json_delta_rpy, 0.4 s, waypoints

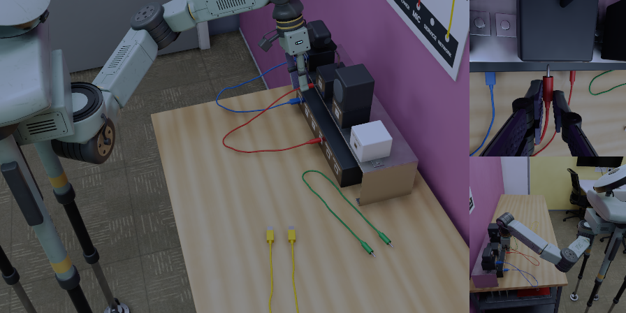R 763 66 152, 11 -27 -96, 4 -96 27, 11. Base. Camera 388 -1043 1081, 12 69 -71, 97 -23 -6

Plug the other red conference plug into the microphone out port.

{"arm": {"position": {"x": 10.6, "y": -0.2, "z": -0.1}, "rotation": {"roll": 0.1, "pitch": -0.1, "yaw": 0.0}, "grip": 0.00}, "base": {"forward": 0.1, "left": 0.0, "turn_left": 0.0}}
